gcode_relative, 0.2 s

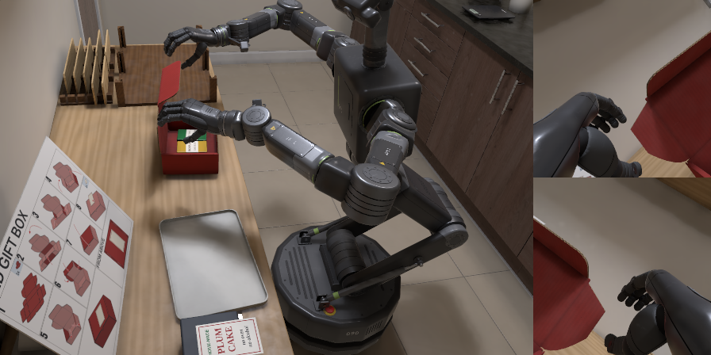R 592 -199 211, 71 30 -64, 59 25 77, 50, tips 15 14 124, 21 79 125, 4 80 126, -13 80 121, -28 82 109. L 593 169 203, 63 -29 -72, -66 29 -70, 59, tips 15 -7 125, 21 -81 125, 4 -82 125, -13 -80 122, -27 -84 109. Base. Camera 558 1152 853, -16 -76 -63, -99 14 7

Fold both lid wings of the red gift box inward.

T1 G91 G1 X0.6 Y1.1 Z-0.2 A0.0 B0.0 C0.0 S50.4
T2 G91 G1 X9.7 Y6.8 Z5.4 A-1.3 B-3.9 C-1.9 S54.7
T2 M100 (thumb) 0.5 -1.3 0.0
T2 M100 (index) 0.0 4.9 -0.5
T2 M100 (little) 0.2 2.2 0.3
